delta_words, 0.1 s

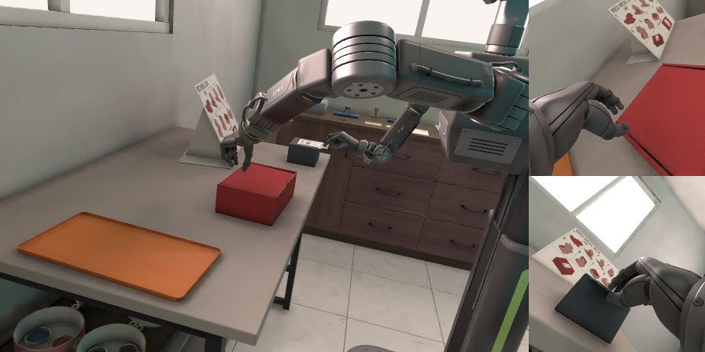R 285 385 1481, -84 50 21, -48 -87 13, 2, tips 13 32 105, 20 47 106, 6 48 105, -8 34 56, -18 33 50. L -25 324 966, 7 97 21, 75 9 -66, 24, tips 13 -22 104, 20 -58 106, 5 -58 105, -8 -34 56, -18 -33 50. Base. Camera 1261, 4 34 94, 99 -12 0

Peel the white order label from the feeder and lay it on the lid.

R up 3 close 2t500503499i500497499m500499499r500500500l501500500 L right 0 tipaway 0 close 1t500500500i500500500m500501499r500501500l500500500 B500500500
